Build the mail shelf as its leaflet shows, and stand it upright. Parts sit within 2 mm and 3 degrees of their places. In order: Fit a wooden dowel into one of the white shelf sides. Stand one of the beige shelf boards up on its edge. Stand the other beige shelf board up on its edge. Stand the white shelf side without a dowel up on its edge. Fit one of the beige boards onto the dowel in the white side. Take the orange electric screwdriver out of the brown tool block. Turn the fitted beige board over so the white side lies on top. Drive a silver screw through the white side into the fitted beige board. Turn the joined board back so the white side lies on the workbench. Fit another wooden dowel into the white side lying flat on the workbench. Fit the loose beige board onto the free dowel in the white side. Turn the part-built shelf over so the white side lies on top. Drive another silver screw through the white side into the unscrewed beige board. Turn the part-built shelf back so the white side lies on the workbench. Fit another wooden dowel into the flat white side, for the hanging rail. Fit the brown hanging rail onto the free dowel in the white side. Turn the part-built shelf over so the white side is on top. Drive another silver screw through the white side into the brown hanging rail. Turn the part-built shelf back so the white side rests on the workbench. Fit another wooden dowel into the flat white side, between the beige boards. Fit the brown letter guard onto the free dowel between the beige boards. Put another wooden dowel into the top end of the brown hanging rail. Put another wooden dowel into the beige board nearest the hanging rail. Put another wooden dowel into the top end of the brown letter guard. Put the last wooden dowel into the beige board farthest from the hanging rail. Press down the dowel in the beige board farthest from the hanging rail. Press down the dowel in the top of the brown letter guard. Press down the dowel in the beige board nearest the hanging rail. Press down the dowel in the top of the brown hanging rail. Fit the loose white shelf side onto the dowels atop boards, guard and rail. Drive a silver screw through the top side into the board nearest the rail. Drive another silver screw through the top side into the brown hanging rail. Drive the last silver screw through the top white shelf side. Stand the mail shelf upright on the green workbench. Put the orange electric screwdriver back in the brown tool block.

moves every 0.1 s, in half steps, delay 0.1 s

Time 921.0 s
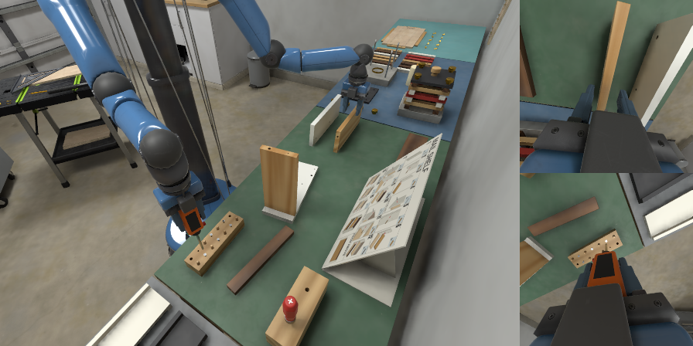C545 R450640349500600500420500440046e402582413 L587662494500600500418500557044e507598499

R500512500 L500530500
R500524500 L500560500
R500524500 L501576498
R502518501 L501578498
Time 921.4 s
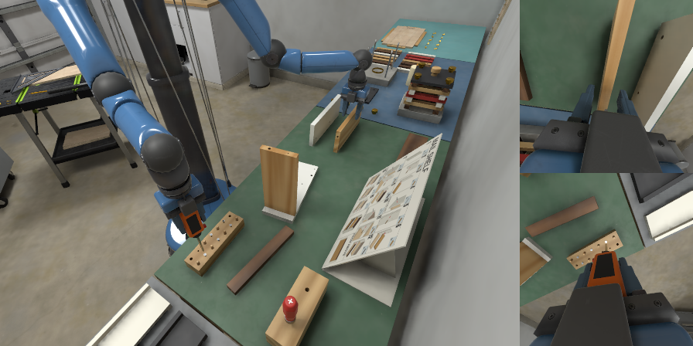C545 R450643349500600500420500440046e402582412 L587668494500600500418500557044e508598499

R500516500 L500562500
R500514500 L499538502
L499518502
R498508503 L500504500
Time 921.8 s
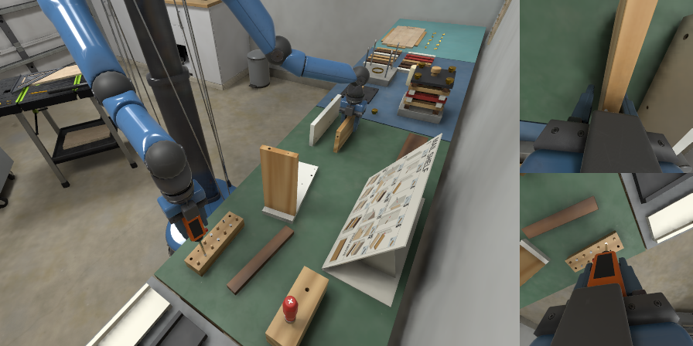C545 R450646348500600500420500440046e402581412 L587681493500600500418500557044e512595499

hold
hold
hold
L500500500500500500460
